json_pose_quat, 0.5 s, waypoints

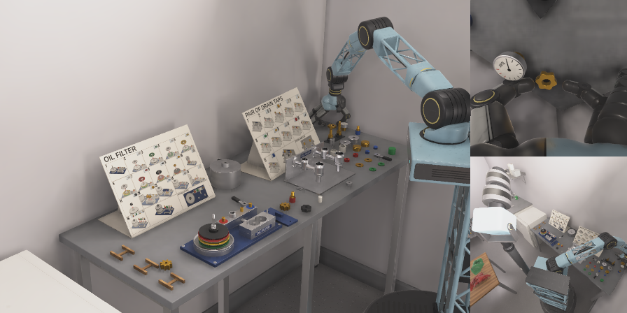R 493 -771 13, 5 -16 -99, 96 28 0, 49, tips 0 -37 158, 30 125 157, 0 35 161, -30 125 157. Base. Camera 352 2298 1209, 18 -89 -41, -98 -20 1
{"arm": {"position": [0.493, -0.771, 0.013], "rotation": [0.068, 0.599, 0.796, -0.051], "gripper": 0.049, "thumb": [0.000, -0.037, 0.158], "index": [0.030, 0.125, 0.157], "middle": [0.000, 0.035, 0.161], "ring": [-0.030, 0.125, 0.157]}, "base": [0.000, 0.000, 0.000]}

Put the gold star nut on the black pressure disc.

{"arm": {"position": [0.493, -0.772, 0.002], "rotation": [0.070, 0.599, 0.796, -0.049], "gripper": 0.045, "thumb": [0.000, -0.034, 0.158], "index": [0.030, 0.124, 0.158], "middle": [0.000, 0.031, 0.160], "ring": [-0.030, 0.124, 0.157]}, "base": [0.000, 0.000, -0.001]}
